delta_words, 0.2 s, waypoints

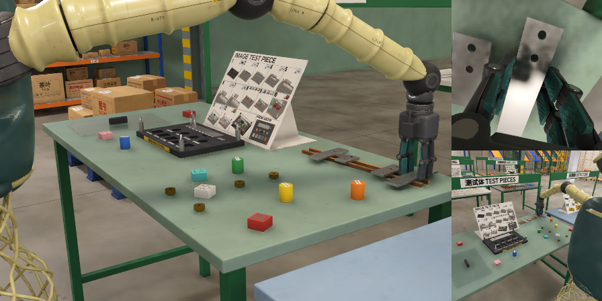R 464 438 1310, 0 100 0, 60 0 -80, 40. Base. Camera 466, -1 27 96, 100 3 0

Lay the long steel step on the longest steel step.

R right 1 up 2 tipaway 0 close 40 B500500500
